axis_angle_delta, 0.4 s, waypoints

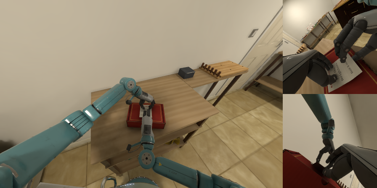R 445 5 106, 87 1 -50, 50 -5 86, 19, tips 15 27 124, 21 61 125, 4 62 125. L 515 4 88, 0 0 -100, -19 98 0, 24, tips 15 -29 123, 21 -66 124, 4 -69 124. Base. Camera 126 7 581, 72 6 -69, 8 -100 0

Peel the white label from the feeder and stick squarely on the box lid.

right position: -0.7 0.0 0.1; rotation: -0.01 1.00 -0.07 0.1; gripper: 1.9; thumb: 0.1 0.1 0.0; index: 0.0 0.0 0.0; middle: 0.0 0.0 0.0
left position: -0.1 0.2 -0.6; rotation: 0.40 0.91 0.15 0.3; gripper: 3.0; thumb: 0.0 0.4 0.1; index: 0.0 -0.2 0.1; middle: 0.0 -0.2 0.1
base: 0.0 0.0 0.0
